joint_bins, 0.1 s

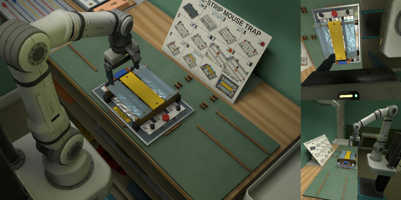R joints -17 -7 129 0 57 105, 372 93 220, 1 0 -100, -100 -2 -1, 100. Torso joints 486. Base. Camera -121 -663 1181, 39 49 -78, 77 -63 -1

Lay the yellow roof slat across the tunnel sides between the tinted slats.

128 128 128 128 128 128 232 128 128 128 128
